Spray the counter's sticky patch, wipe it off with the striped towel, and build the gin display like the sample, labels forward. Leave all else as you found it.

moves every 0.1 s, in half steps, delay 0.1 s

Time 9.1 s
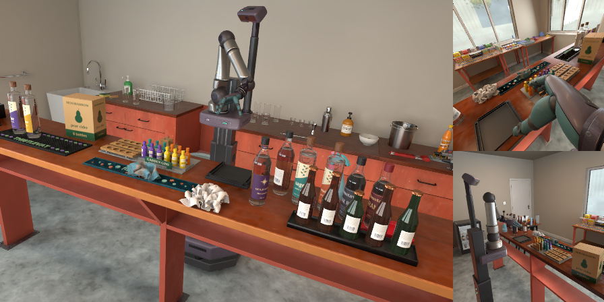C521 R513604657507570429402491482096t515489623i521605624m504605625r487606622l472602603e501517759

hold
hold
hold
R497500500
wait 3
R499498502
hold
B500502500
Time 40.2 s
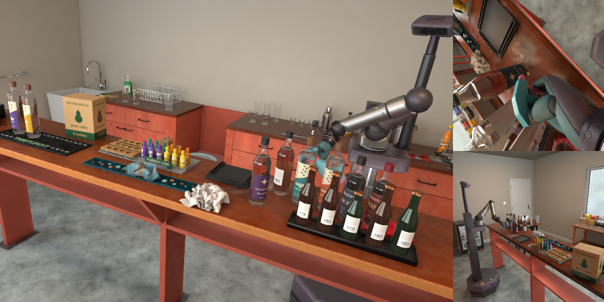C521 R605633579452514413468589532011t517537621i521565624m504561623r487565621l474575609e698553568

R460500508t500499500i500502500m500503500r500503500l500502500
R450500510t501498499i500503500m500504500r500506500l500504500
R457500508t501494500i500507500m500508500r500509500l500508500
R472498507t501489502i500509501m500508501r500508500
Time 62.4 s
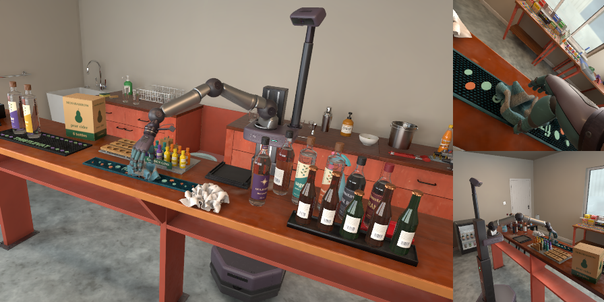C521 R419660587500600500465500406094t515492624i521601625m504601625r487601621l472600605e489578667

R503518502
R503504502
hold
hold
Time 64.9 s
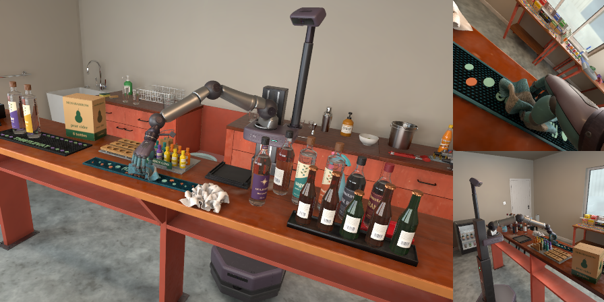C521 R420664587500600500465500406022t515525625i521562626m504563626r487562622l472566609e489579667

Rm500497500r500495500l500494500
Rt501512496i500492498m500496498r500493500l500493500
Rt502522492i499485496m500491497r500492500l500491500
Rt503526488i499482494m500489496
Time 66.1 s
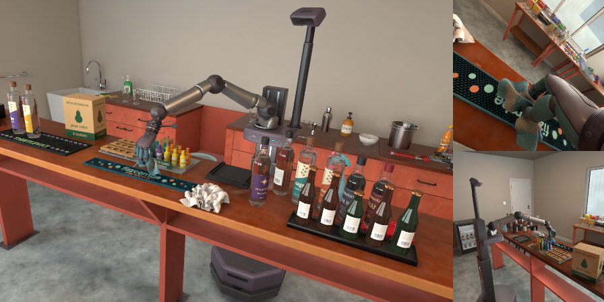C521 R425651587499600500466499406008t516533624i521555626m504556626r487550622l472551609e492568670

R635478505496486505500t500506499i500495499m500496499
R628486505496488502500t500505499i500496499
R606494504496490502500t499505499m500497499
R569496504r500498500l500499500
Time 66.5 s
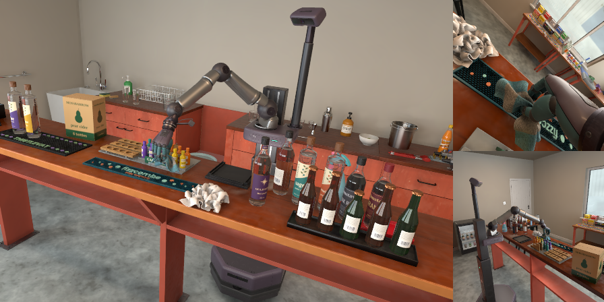C521 R445648587497600497473497404009t516532625i521555626m504556626r487549622l472550609e498554676

Rt499505499
R513498502500498500500
hold
Rt499505499
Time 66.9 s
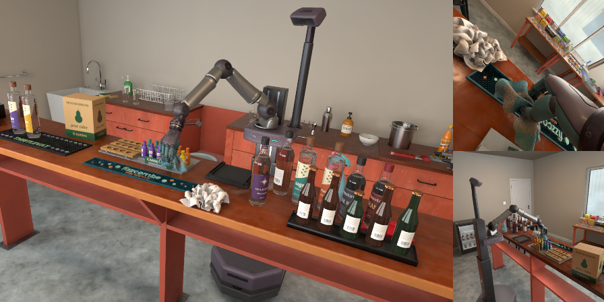C521 R449648587497600497474496403009t516532625i521555626m504556626r487548622l472549609e499552677

hold
hold
B500497500
B500487500
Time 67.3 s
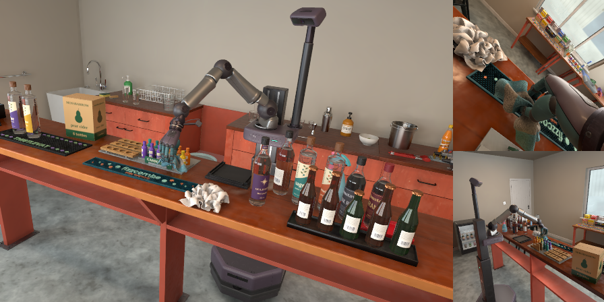C521 R449648587497600497475496403009t516531625i521555626m504556626r487548622l472549609e499552678

B499471500
B499456500
B498447499
R496500505 B498444499
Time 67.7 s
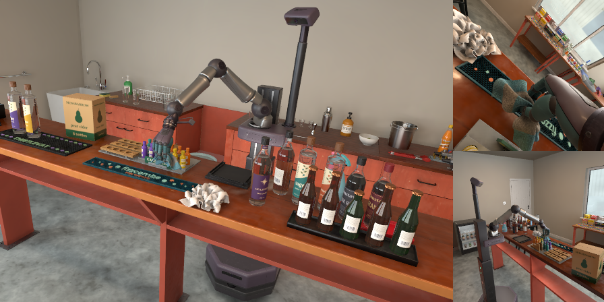C521 R434648594497600497474496403009t516531625i521555626m504556626r487548622l472549609e485552684

B498447499
B499456500
B500470500
B500487500
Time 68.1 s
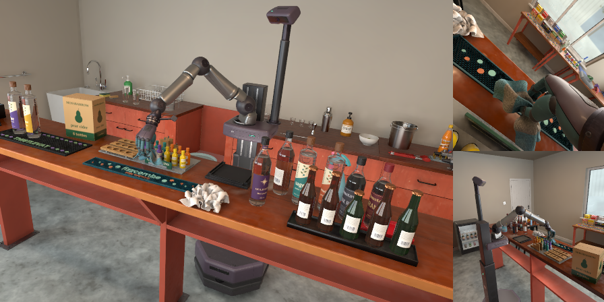C521 R416648602498600497474496403009t516531625i521555626m504556626r487548622l472549609e468552691

hold
hold
hold
hold
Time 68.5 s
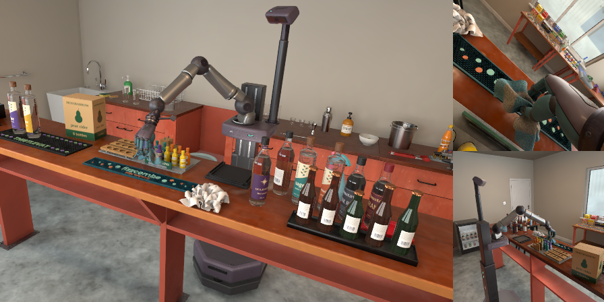C521 R418648601497600497474496403009t516531625i521555626m504556626r487548622l472549609e468552692

hold
hold
hold
hold
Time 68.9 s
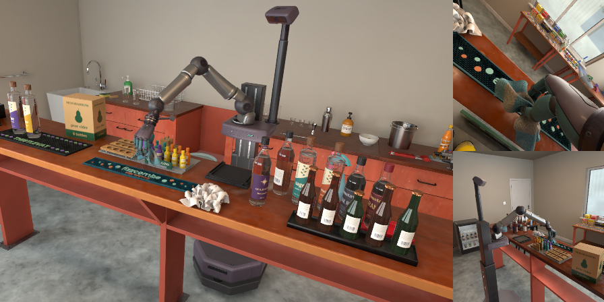C521 R417648602497600497474496403009t516531625i521555626m504556626r487548622l472549609e467552692

hold
hold
hold
hold
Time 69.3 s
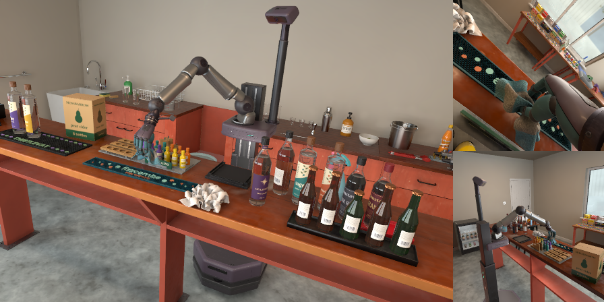C521 R417648601497600497474496403009t516531625i521555626m504556626r487548622l472549609e467552692

hold
hold
hold
R503496502
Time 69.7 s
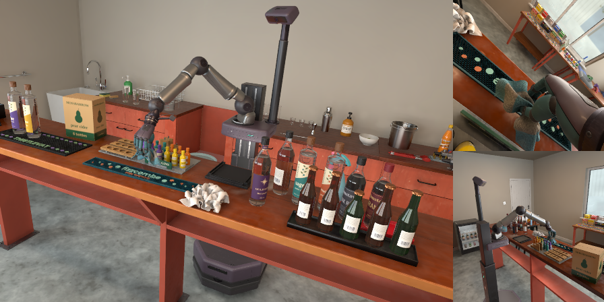C521 R417648601497600497474496403009t516531625i521555626m504556626r487548622l472549609e467552692

R513480512
R526458522499498502500
R550428537499494502500
R574406547498492503500
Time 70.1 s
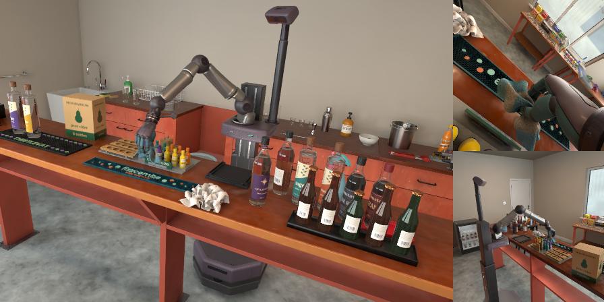C521 R420643604497600497475496403009t516531625i521555626m504556626r487548622l472549609e470547695

R603406556498490503500
R627420561496488505500
R644444564495486504500t499504499
R653462563495484504500
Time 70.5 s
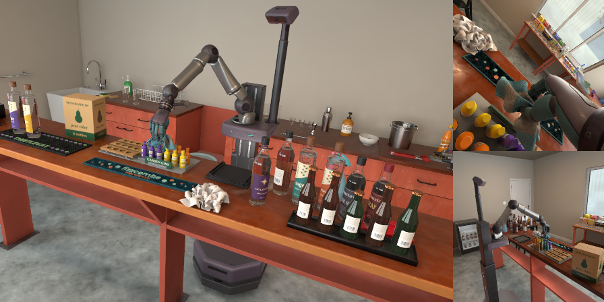C521 R438629613494600494481493402009t516531625i521555626m504556626r487548622l472549609e484533707

R661480558495484504500
R664492554495482504500
R666506548495482504500
R665514542495482504500
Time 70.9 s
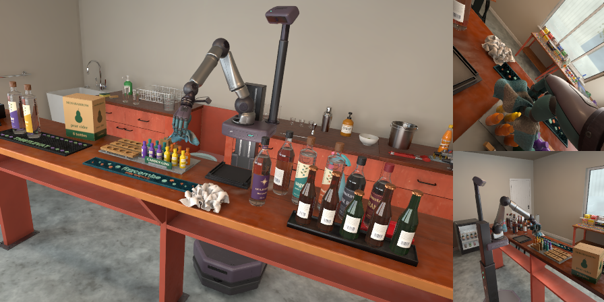C521 R464627622492599490491490401009t516531625i521555626m504555626r487548622l472549609e497526719

R666522535495484504500
R666528528495484504500
R667532519495482504500
R668532512495482504500
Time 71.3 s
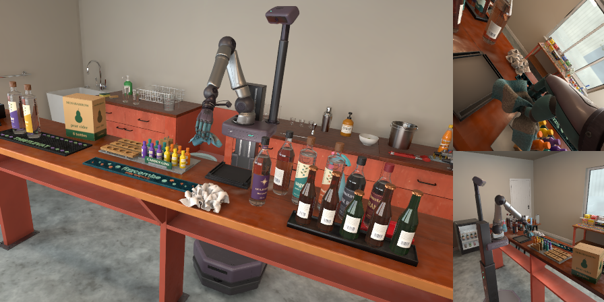C521 R491631626491599487500487401009t517531625i521555626m504555626r487548622l472549609e503524725

R666532503493482502500
R664534496493484502500
R653532488493484502500e500492418
R641528484494486501500e489498403
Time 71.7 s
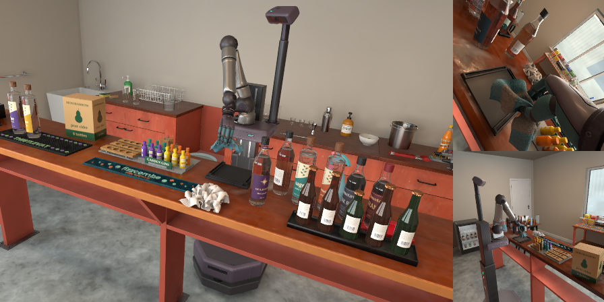C521 R518637626490598482510483402009t517531625i521555626m504555626r487548622l472549609e505522717

R630526479494486501500e468514392
R624526477494486501500e444532377
R621528474496486502500e438548358
R623528471496486502500e457556339
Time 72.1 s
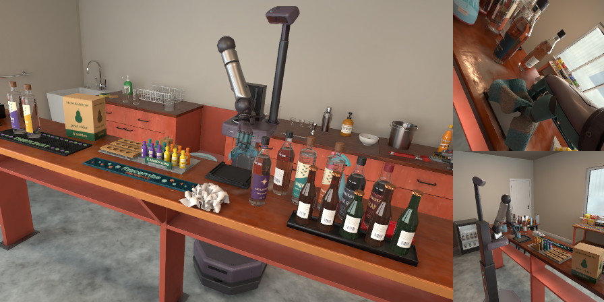C521 R539641621491597478518480404009t517531625i521555626m504555626r487548622l472549609e498526698

R629530466496486502500e489560326
R637534459495486504500e522566318
R644540452495486504500e549576318
R645544448493486502500e566582330
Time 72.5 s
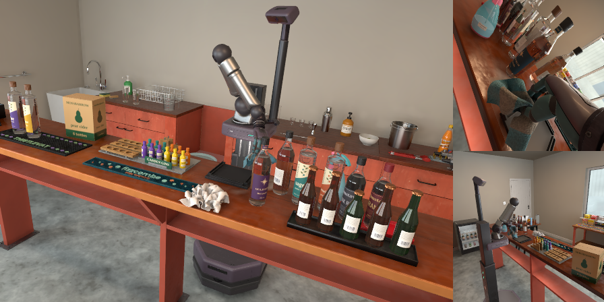C521 R560646614491597475525478406009t517531625i521555626m504555626r487548622l472549609e498536669

R635546445493486502500e572584352
R611546450494488501500e566578383
R574544463e549566417
R541536478497494500500e529548447
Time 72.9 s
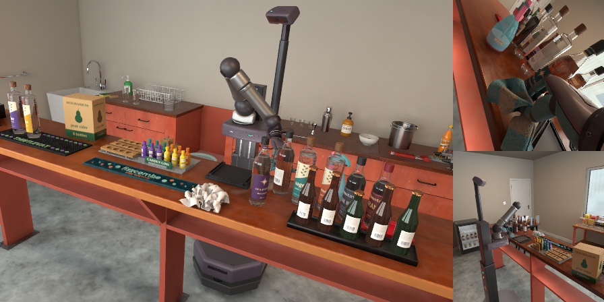C521 R580654605491596473531476408009t517531625i521555626m504555626r487548622l472549609e509549647

hold
R504508498
hold
hold
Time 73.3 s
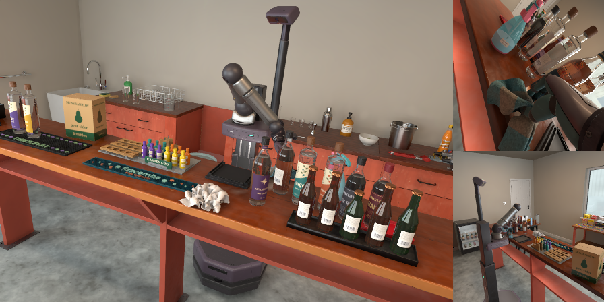C521 R582657604491596472533476409009t517531625i521555626m504555626r487548622l472549609e511553644

hold
hold
hold
R495498504
R494498505
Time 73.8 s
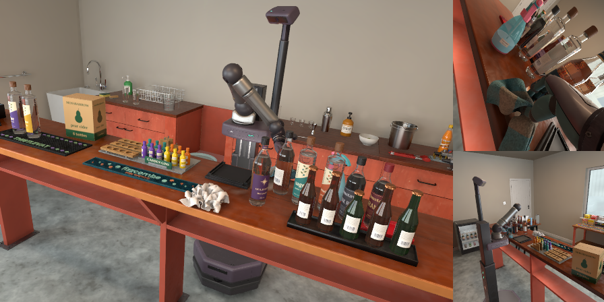C521 R582657604492596472533476409009t517531625i521555626m504555626r487548622l472549609e511553644

hold
hold
hold
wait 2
R499518502
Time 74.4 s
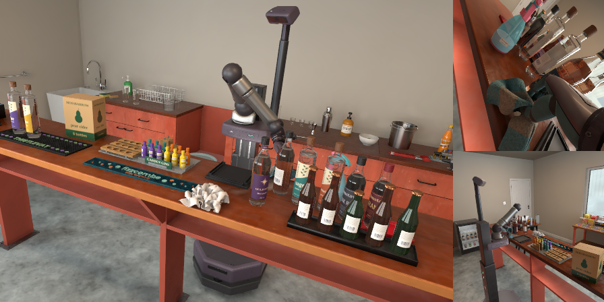C521 R581657604492596472533476409009t517531625i521555626m504555626r487548622l472549609e510552644

R498538499
R497554498
R497554498
R497538500
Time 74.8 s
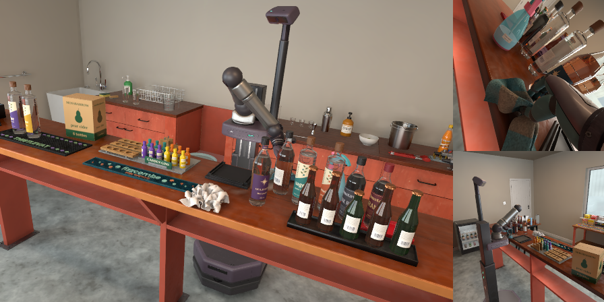C521 R581664603492596472533476409009t517531625i521555626m504555626r487548622l472549609e511559640

R498520503
hold
hold
hold
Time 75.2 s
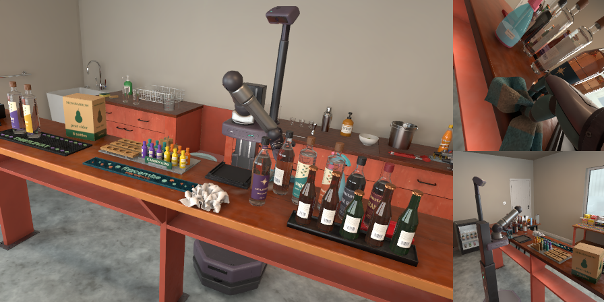C521 R581667603492595471533475409008t517532625i521555626m504555626r487548622l472549609e512561638

hold
R481502509
R457504518
R430504528
R410504535
R409504525
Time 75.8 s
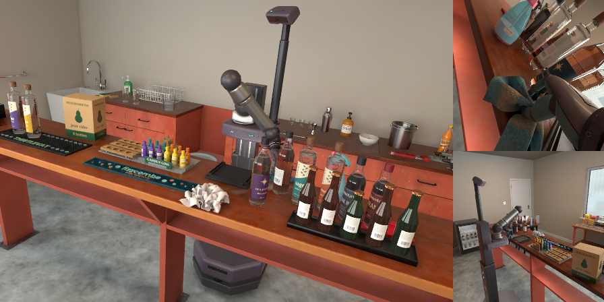C521 R575667605492595471533475409008t517532625i521556626m504555626r487548622l472549609e506558642

R421504506
R463502486
R517500473
R564500467
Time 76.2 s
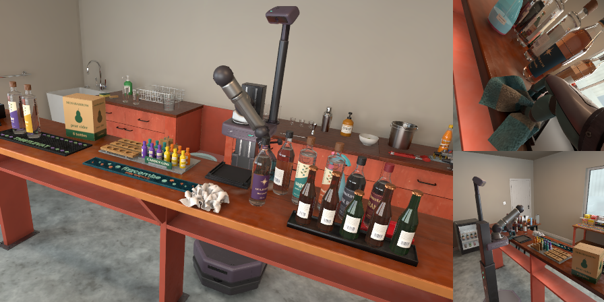C521 R564667606492595471533475409009t517532625i521556626m504555626r487548622l472549609e501556646

R590500462
R566500467
R512500474
R456498492
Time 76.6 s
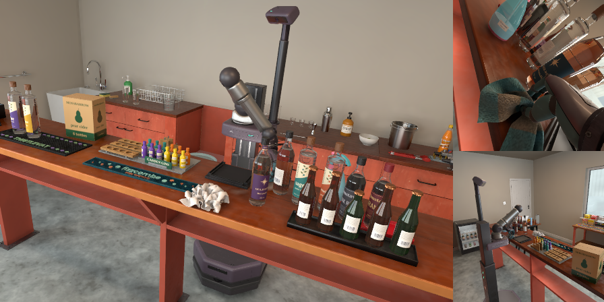C521 R576667600491596472533476409009t516532625i521555626m504555626r487548622l472549609e509557641

R417498511
R426498510
R457500491
R503500472
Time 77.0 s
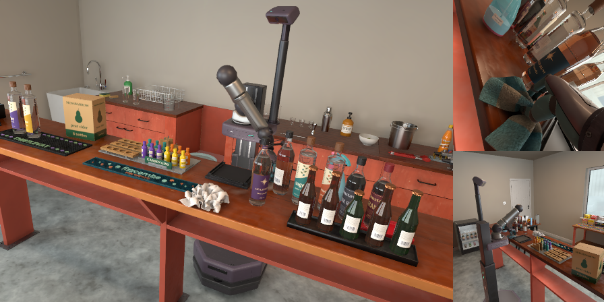C521 R566666600492595472533476409009t516532625i521555626m504555626r487548622l472549609e502555646

R540498465
R551498475
hold
hold
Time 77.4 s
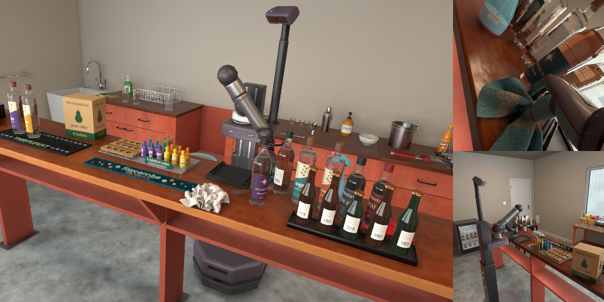C521 R571666595491596472533476409009t516531625i521555626m504555626r487548622l472549609e508555643

hold
hold
hold
R495500504
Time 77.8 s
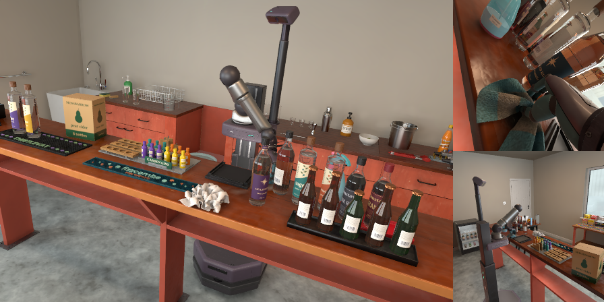C521 R572666595492596472533476409009t516531625i521555626m504555626r487548622l472549609e508555643

R476504509
R454506518500502500500
R444506533
R452506542
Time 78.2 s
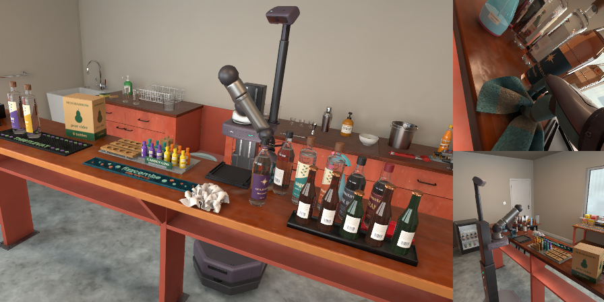C521 R567667597491595472532476409008t516532625i521555626m504555626r487548622l472549609e504555645

R491508528
R532510506
R563510489
R575506486
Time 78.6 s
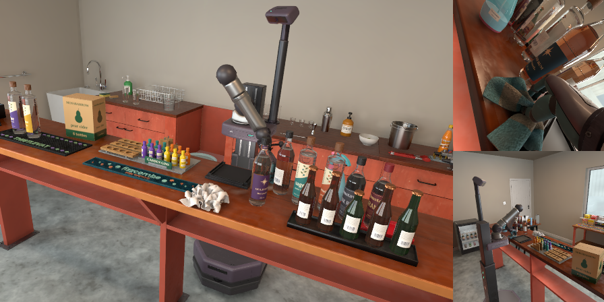C521 R568667599491595472532476408008t514532625i521555626m504555626r487548622l472549609e506555644

R564506500
R541508518
R497510530
R460510538
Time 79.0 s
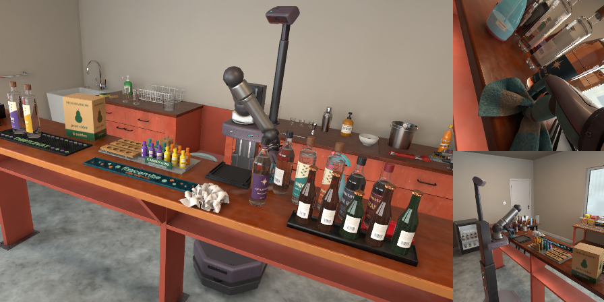C521 R576667599491595471532476408007t514533624i521556626m504556626r487548622l472549609e512556641

R433510537
R422510539
R436510543
R462510544
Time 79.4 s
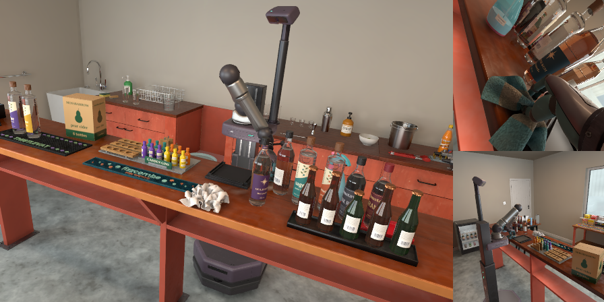C521 R566667605491595471532475409007t515534624i522556626m504556626r487548622l472549609e505554645

R505512526
R542512506
R567512490
R580510482
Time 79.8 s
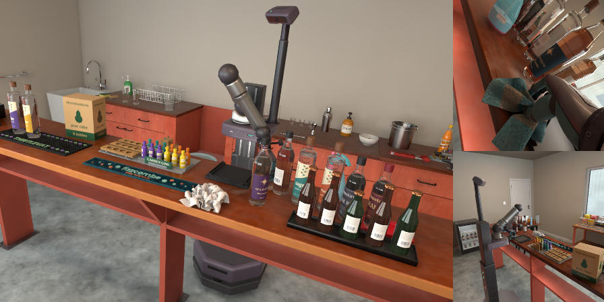C521 R568667607491595471532475408008t513533624i521556626m504556626r487548622l472549609e509554644

R579508476
R570508479
R549508487
hold
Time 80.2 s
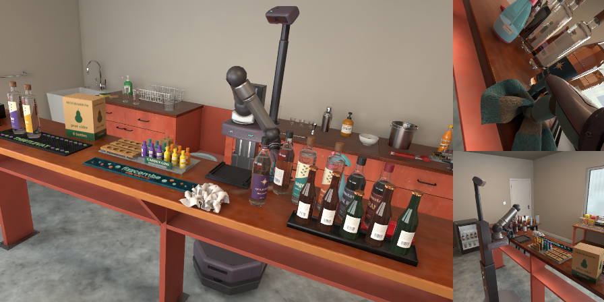C521 R580667603491595472532476408008t513533624i521556626m504556626r487548622l472549609e518555640

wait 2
R503508502
hold
R500498503500500500500
R500488503
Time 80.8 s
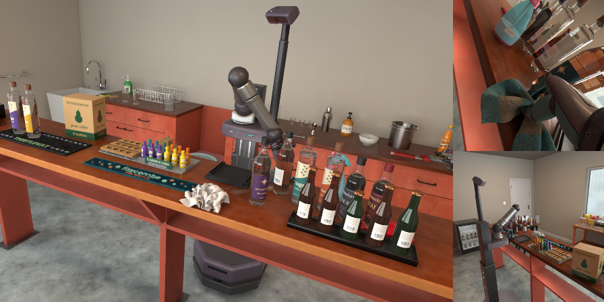C521 R581667602491595472532476408008t513533624i521556626m504556626r487548622l472549609e519555640

R502472504500500497500t502503500
R498452509
R487436518502504497500
R462428532507510498500e476422577
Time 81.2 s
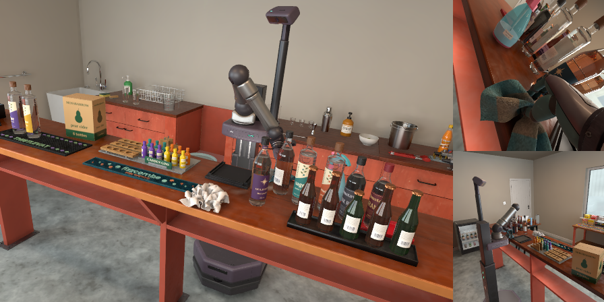C521 R581663603491596472532476408009t514531625i522555626m504556626r487548622l472549609e518549644

R432426549511518495500e466408604
R400430551515526493500e458404628
R376438543519532491500e464406647
R361450524523538489500e475416653
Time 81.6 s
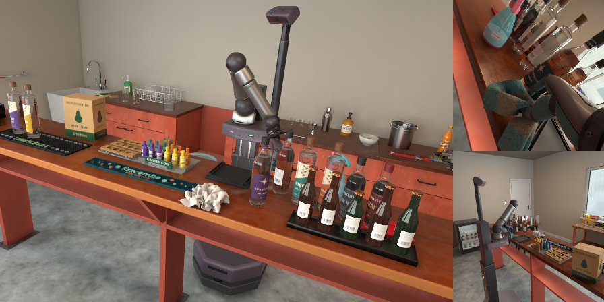C521 R570651610492597479521481404009t514531625i521555626m504556626r487548622l472549609e512534664

R352460508524540488500e493430644
R353468484522540487500e503450614
R360472461519538487500e506470574
R383478446514532488500e501488533
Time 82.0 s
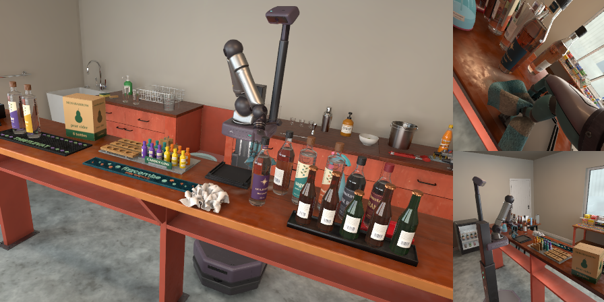C521 R546645611495600493499493400009t514531625i521554626m504555626r487548622l472549609e511525684

R413484443510524490500
R446490458506514495500
R472494477
hold
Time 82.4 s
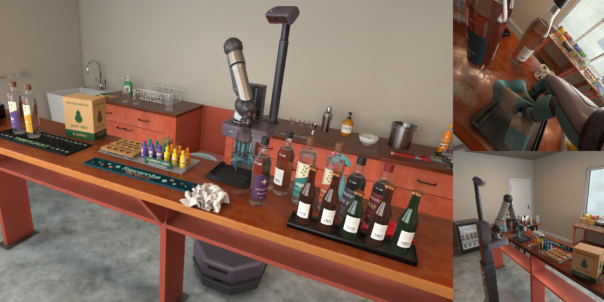C521 R532642602500600500485500401009t513531625i521554626m504555626r487548622l472549609e510525684

R497498500
hold
hold
hold
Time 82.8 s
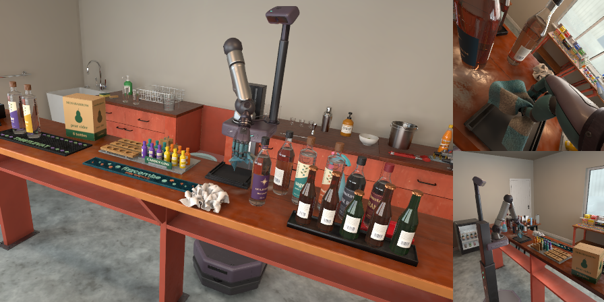C521 R532642602500600500485500401009t513531625i521554626m504555626r487548622l472549609e510525684

hold
hold
R499500504
hold
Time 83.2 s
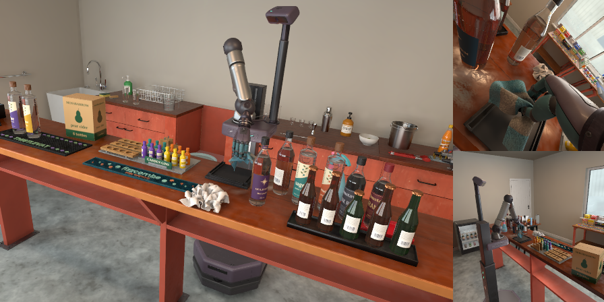C521 R532642602500600500485500401009t513531625i521554626m504555626r487548622l472549609e510525684

hold
hold
R500498503
hold
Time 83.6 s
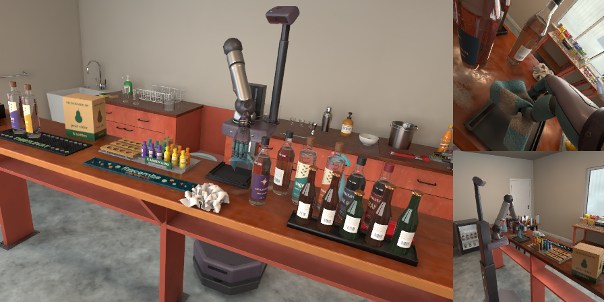C521 R532642602500600500485500401009t513531625i521554626m504555626r487548622l472549609e509525684

hold
hold
hold
hold
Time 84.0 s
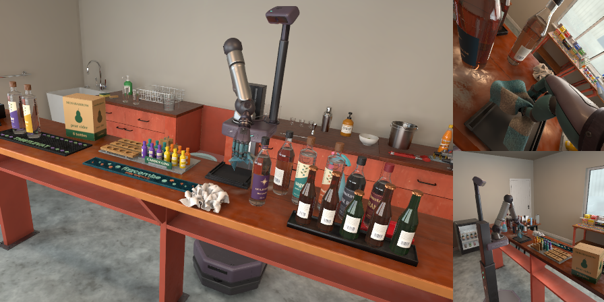C521 R532642602500600500485500401009t513531625i521554626m504555626r487548622l472549609e510525684

hold
hold
hold
hold
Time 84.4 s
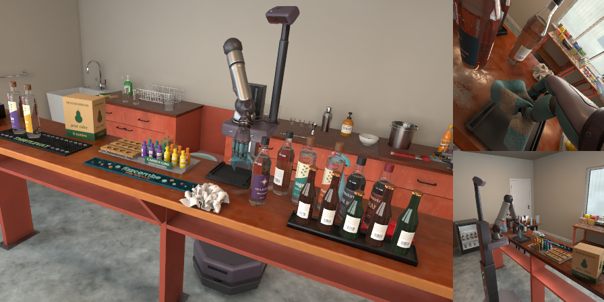C521 R532642602500600500485500401009t513531625i521554626m504555626r487548622l472549609e510525684

hold
hold
R516502522497496500500
R538504540495490504500
